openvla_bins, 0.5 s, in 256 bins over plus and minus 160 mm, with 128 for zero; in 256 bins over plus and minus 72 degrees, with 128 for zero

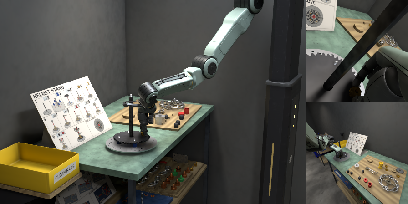R -46 138 2080, -1 95 32, -2 -32 95, 5, tips 9 39 147, 23 74 149, 8 54 76, -13 51 68. Camera 763, 0 -96 -27

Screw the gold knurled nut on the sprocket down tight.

129 128 127 128 132 129 20 119 102 137 125 151 136 128 128 128 128 128 129
